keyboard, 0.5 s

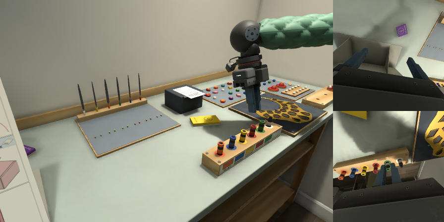R 267 252 527, 19 94 -27, 81 0 59, 15. L -426 112 336, 0 100 0, 81 0 58, 110. Base. Camera 349, 0 45 90, 100 1 0

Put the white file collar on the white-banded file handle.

R> d48 f8 s8 x5 L> w1
